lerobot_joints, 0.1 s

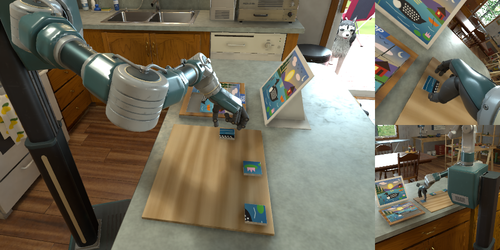R joints 72 53 -93 111 35 -75 89, 543 -189 982, -1 -1 -100, 94 -34 -1, 59, tips 15 10 125, 24 84 125, 6 83 125, -10 40 66, -21 39 59. Torso joints 823. Base. Camera 287 -835 1472, 15 80 -58, 98 -20 -2
{"j1.pos": 71.8, "j2.pos": 53.0, "j3.pos": -93.3, "j4.pos": 111.4, "j5.pos": 35.1, "j6.pos": -75.1, "j7.pos": 89.3, "grip.pos": 61, "thumb_x.pos": 14.8, "thumb_y.pos": 9.7, "thumb_z.pos": 124.6, "index_x.pos": 24.2, "index_y.pos": 83.7, "index_z.pos": 125.2, "middle_x.pos": 6.3, "middle_y.pos": 83.4, "middle_z.pos": 125.3, "ring_x.pos": -9.9, "ring_y.pos": 40.3, "ring_z.pos": 66.2, "little_x.pos": -21.4, "little_y.pos": 39.3, "little_z.pos": 59.3, "t1.pos": 822.6, "forward.pos": 0.0, "left.pos": 0.0, "turn_left.pos": 0.0}

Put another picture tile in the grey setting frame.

{"j1.pos": 71.6, "j2.pos": 53.6, "j3.pos": -93.3, "j4.pos": 111.1, "j5.pos": 34.9, "j6.pos": -74.4, "j7.pos": 88.9, "grip.pos": 61, "thumb_x.pos": 14.8, "thumb_y.pos": 9.7, "thumb_z.pos": 124.7, "index_x.pos": 24.2, "index_y.pos": 84.2, "index_z.pos": 125.7, "middle_x.pos": 6.2, "middle_y.pos": 83.6, "middle_z.pos": 125.4, "ring_x.pos": -10.0, "ring_y.pos": 40.1, "ring_z.pos": 65.9, "little_x.pos": -21.2, "little_y.pos": 39.4, "little_z.pos": 59.3, "t1.pos": 822.6, "forward.pos": 0.1, "left.pos": 0.1, "turn_left.pos": 0.0}
